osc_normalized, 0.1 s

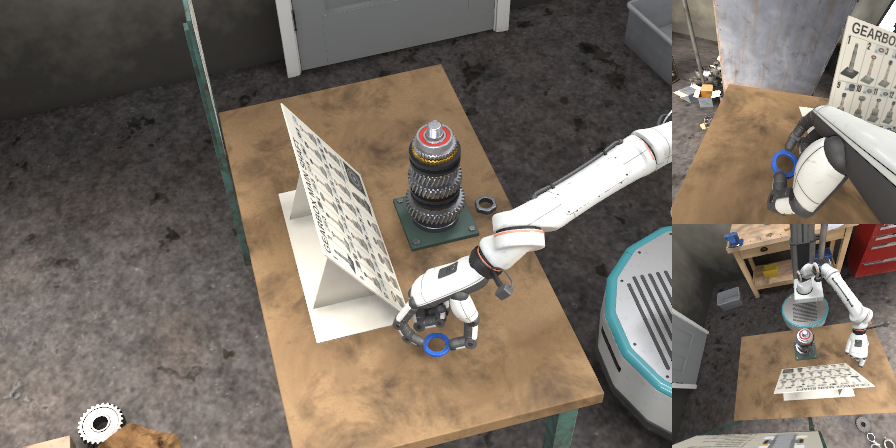R 853 306 31, 11 31 -94, 94 -34 0, 27, tips 23 33 155, 24 99 157, 9 64 89, -15 61 80, -31 60 73. Camera 1065 1255 1510, -4 -66 -75, -98 15 -9

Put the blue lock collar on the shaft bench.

[-0.001, 0.000, -0.045, 0.000, 0.000, 0.000, 0.83, 0.000, 0.000, 0.000, 0.000, 0.000, 0.000, 0.000, 0.000, 0.000, 0.000, 0.000, 0.000, 0.000, 0.000, 0.000]
